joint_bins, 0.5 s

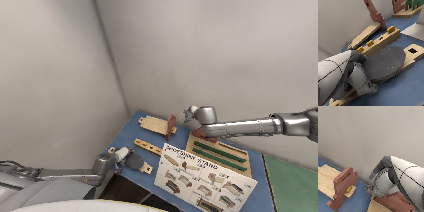R joints 71 50 -99 120 20 -62 124, 602 -70 242, 4 28 -96, 99 -11 1, 12, tips 15 31 134, 16 70 135, 7 47 81, -11 43 71. L joints 0 64 -69 116 -24 -38 90, 343 271 21, -2 -10 -100, -98 22 0, 52, tips 13 -17 134, 25 -85 135, 6 -85 135, -11 -86 132. Torso joints 921. Base. Camera 135 18 802, 69 14 -71, 20 -98 0

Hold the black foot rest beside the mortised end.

121 87 133 95 130 112 146 29 128 128 128 128 128 128 128 128 128 128 128 128 159 140 119 166 168 98 113 93 127 128 128 128 128 128 128 128 128 128 128 128 127 128 128 128
